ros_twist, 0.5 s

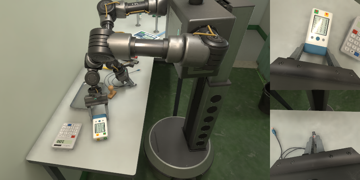R 342 -62 16, -50 -3 -87, -6 100 0, 10. L 525 184 18, -4 47 -88, 100 10 0, 70. Base. Camera 364 815 750, -3 -74 -67, -100 8 -4

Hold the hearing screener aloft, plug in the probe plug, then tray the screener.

right_twist: {linear: {x: 0.034, y: -0.048, z: 0.170}, angular: {x: -0.14, y: 0.00, z: -0.40}}
right_gripper: {position: 0.000}
left_twist: {linear: {x: -0.006, y: -0.009, z: 0.170}, angular: {x: 0.00, y: 0.00, z: -0.12}}
left_gripper: {position: 0.060}
cmd_vel: {linear: {x: 0.000, y: 0.000}, angular: {z: 0.000}}
